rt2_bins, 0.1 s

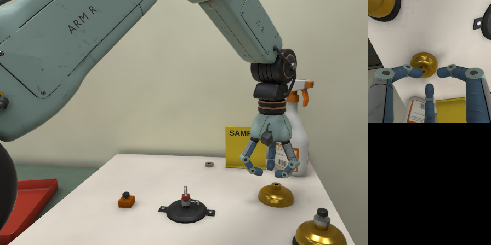R 532 -130 67, 0 1 -100, 33 94 1, 32, tips 0 -24 132, 21 12 132, -21 12 132. Base. Camera -105 -309 362, 81 53 -25, 53 -85 -4

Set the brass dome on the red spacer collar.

0 131 125 126 128 128 128 197 128 128 128 128 128 128 128 128 128 128 128 128
